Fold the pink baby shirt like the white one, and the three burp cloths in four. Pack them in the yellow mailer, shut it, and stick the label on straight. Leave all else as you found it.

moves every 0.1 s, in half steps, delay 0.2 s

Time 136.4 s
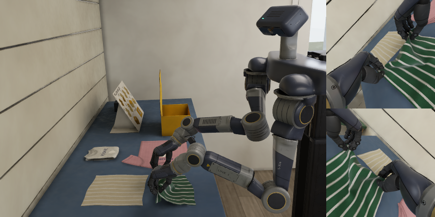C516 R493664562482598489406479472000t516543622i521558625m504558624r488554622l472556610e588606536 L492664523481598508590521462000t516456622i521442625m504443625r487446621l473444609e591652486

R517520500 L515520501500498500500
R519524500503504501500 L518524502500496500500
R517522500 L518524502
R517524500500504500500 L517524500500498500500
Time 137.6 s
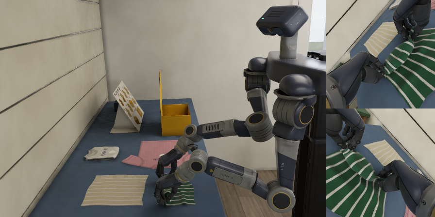C516 R499676562492600497404491475000t515544622i521558625m504558624r488554622l472556610e591606535 L498676522492600503593509464000t515456622i521442625m504443625r487446621l473444609e596654489

R503506501t500495501i500501500m500502500r500506500l500505500 L503504501t500506502i500500499m500498501r500495500l499495500
R501504502501500497500t500490502i500503500m500503501r500508500l500508500 L503502501499500496500t500511502i500497500m500496500r500492500l500493500
Rt500489502i500505500m500504501r500507500 L502502499t500511502i500496500m500496500l500493500
R501500504t500490501i500506500m500505501r500506500l500506500 Lt500510501i500494501m500495500r500494500l500494500
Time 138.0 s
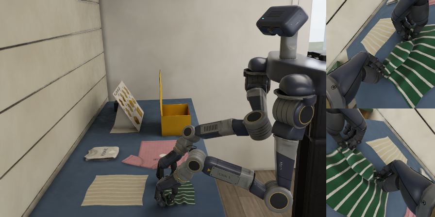C516 R500677562496600499403496474004t515539623i521558625m504559624r488558621l472560610e589605535 L499677522496600502593504464004t515461623i521442625m504441625r487442621l472440609e594653488

Rm500505501 Lr500496500l500496500
Rt500495500i500504500m500507500r500504500l500505500 Lt500508500i500496500m500496500r500495500l500496500
R503500503499500498500t500496500i500503500m500507500r500504500 L502500499t500507500i500497500m500497500l500497500
Rt500496500i500504500m500507500r500504500l501504500 L500500500497500499500t500508500i500496500m500496500r500496500l500496500
